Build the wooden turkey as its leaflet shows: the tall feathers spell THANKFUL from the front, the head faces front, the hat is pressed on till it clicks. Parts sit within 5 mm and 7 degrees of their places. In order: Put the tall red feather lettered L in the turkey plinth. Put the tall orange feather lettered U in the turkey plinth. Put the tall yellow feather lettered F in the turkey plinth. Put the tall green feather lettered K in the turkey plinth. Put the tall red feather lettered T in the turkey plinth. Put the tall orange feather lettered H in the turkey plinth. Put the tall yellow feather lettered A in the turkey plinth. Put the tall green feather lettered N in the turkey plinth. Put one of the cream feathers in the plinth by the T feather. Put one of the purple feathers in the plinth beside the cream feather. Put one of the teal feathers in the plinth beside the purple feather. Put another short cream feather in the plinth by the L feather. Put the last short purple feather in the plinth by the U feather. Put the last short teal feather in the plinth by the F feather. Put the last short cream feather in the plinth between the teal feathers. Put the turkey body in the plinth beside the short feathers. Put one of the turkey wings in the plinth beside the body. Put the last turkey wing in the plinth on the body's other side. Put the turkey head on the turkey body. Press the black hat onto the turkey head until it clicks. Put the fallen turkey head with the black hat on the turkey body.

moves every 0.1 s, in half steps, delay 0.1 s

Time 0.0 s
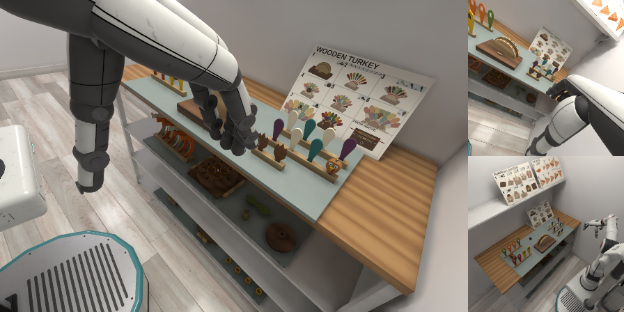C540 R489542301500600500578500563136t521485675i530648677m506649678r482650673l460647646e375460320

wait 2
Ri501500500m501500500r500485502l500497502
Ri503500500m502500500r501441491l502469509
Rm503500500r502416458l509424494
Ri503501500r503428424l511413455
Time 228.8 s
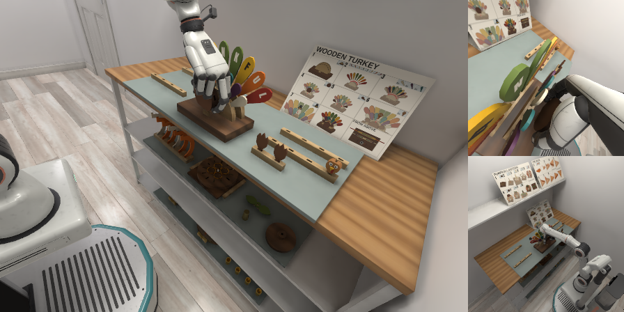C540 R491580418483598514574522436085t520513676i529619678m505619678r486557594l469556585e404504352

R504510502492496520500
R502520500494496514500
R502526498498498506500
R500516498
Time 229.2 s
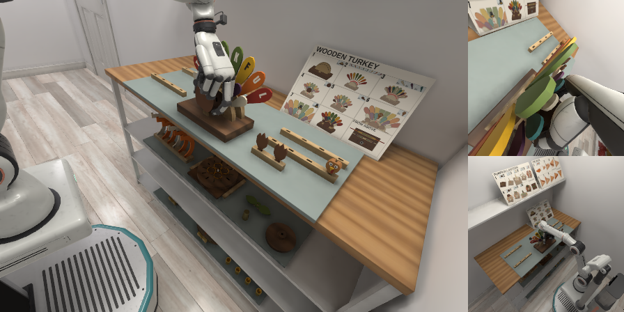C540 R492583418471595509573528437085t520513676i529619678m505619678r486557594l469556585e409507356

hold
hold
hold
hold
hold
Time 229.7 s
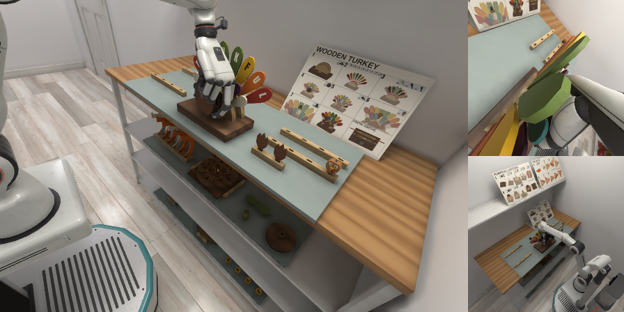C540 R492585418471595509572528437084t520513676i529618678m505619678r486557594l469556585e410507357

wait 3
R494482494
R490466488
R488456486
R484460490
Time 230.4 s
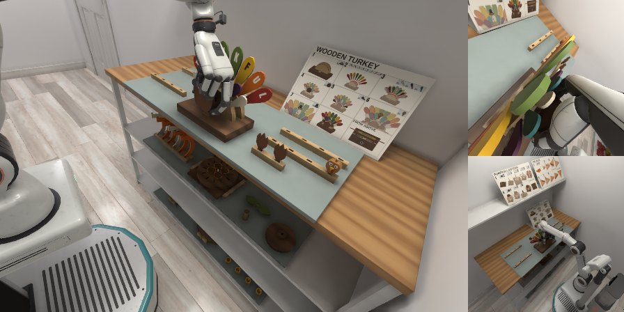C540 R490580417471595509572528437084t520513676i529618678m505619678r486557594l469556585e408506355

R468468510498498498500
R450478532498498496500
R434496554496498494500
R426510566496498494500
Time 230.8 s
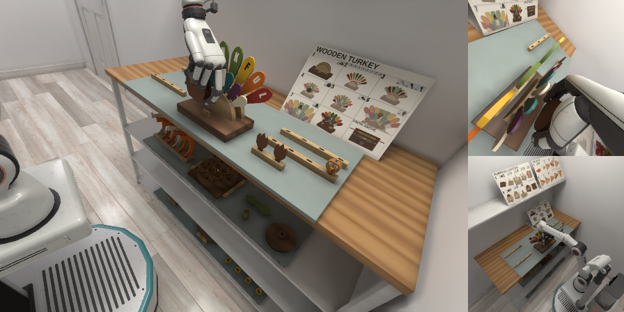C540 R483575421473596508574526437084t520513676i529618678m505619678r486557594l469556585e404504354

R426520572496496494500
R428522574498496494500
R428522574498496492500
R430524572500496494500
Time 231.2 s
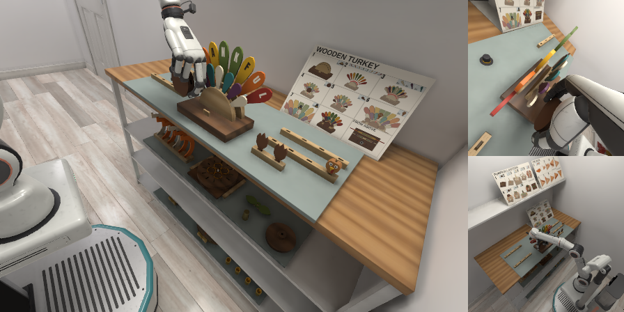C540 R467579437479598504576519438084t520513676i529618678m505619678r486557594l469556585e401506360

R432526570500498494500
R434530566500498494500
R440534560500498496500
R450536550500498496500
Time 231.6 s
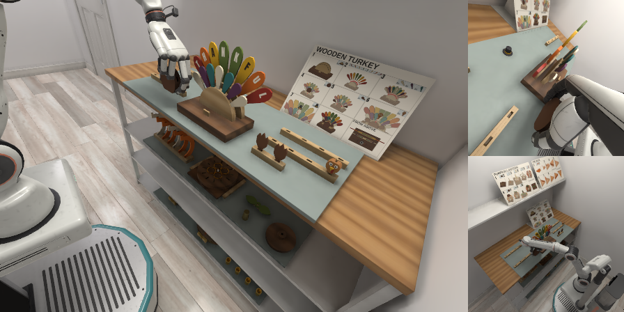C540 R452586453485599502579513440084t520513676i529618678m505619678r486557594l469556585e397509369

R472536530500498498500
R488532510
R496518500
R498502498
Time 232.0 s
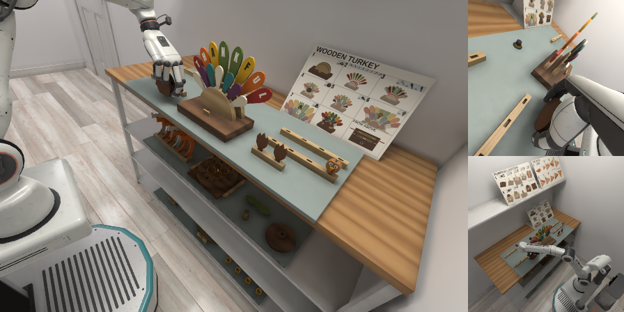C540 R447594459486599500579511440084t520513676i529618678m505619678r486557594l469556585e396512376

hold
hold
hold
hold
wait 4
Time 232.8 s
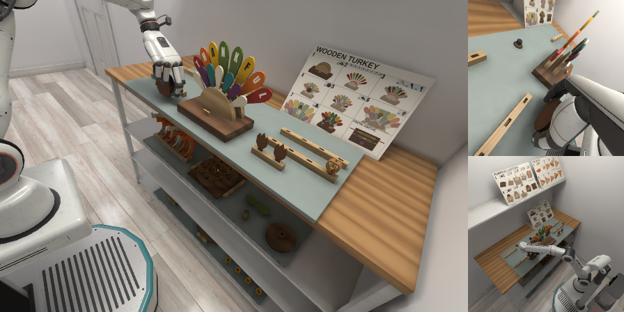C540 R447594459486599501579512440084t520513676i529618678m505619678r486557594l469556585e396512376

hold
R500504496502500500500
R498510496504500500500
R498512496
R498512496502500500500
R500512498
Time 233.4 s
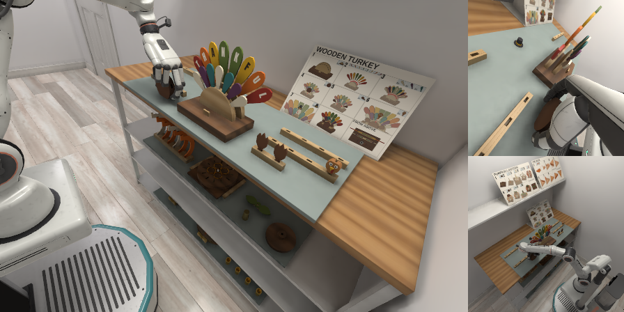C540 R447596459486599503579513440084t520513676i529618678m505619678r486557594l469556585e396512375

R500510496502500500500
hold
hold
R500498498
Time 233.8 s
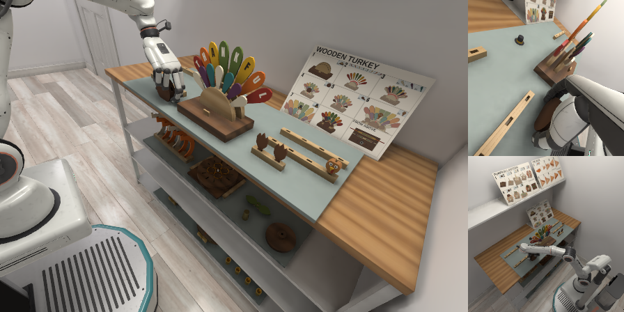C540 R447599459486599504579514441084t520513676i529618678m505619678r486557594l469556585e396511374

hold
Rt499501500i501500500m501500500
Rt500501500i501500500m500499500
Rt500499500i500501500m500501500
Rt500499500i499502500
Rt500498500i499503500m500502500
Rt500497500i499503500m500502500
Rt500494500i500506500m500506500
Rt501490500i502511500m502511500
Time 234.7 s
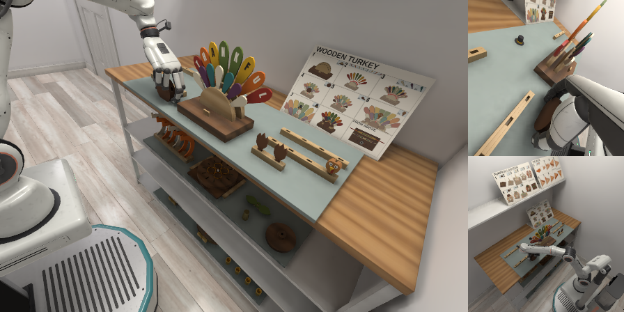C540 R447599459486599504579514441089t520511676i529621678m505622678r486557594l469556585e396511374

R500494498t501488500i504513500m503513500
R500478498
R500460496i503505500
R498444496i501501500m501501500
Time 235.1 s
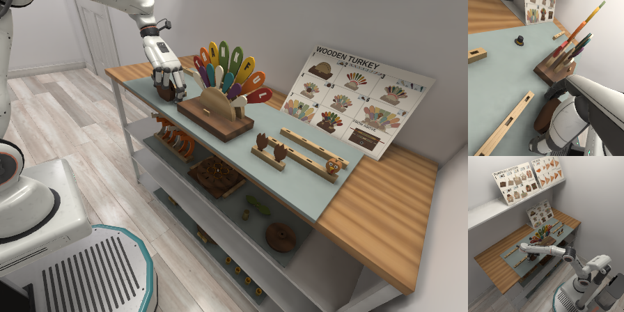C540 R447597459486599504579514440114t521499676i532634678m508635678r486557594l469556585e396511374

R498434498500500498500
R498426498502502494500
R496426494504504490500
R494430490506508482500
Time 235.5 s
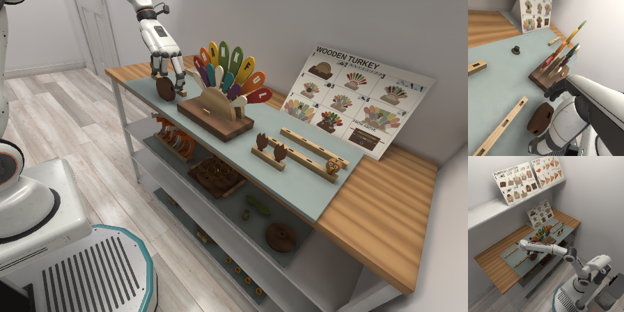C540 R446583459488599505579512440117t521497676i533635678m509636678r486557594l469556585e395510372

R492442488508512474500
R490464488510514474500
R492488490508512478500
R496512494504506486500
